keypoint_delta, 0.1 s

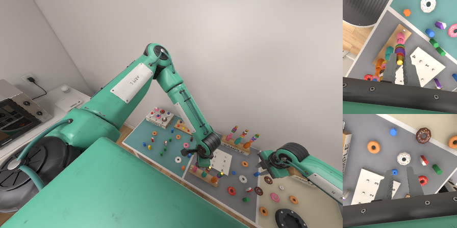R 462 640 179, 0 100 0, 10 0 -100, 25. L 144 618 215, 0 100 1, 6 -1 100, 13. Base. Camera 792, 0 75 67, 100 0 0

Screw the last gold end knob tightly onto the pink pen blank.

R500500500 L500501500512499492489499509 B500500500
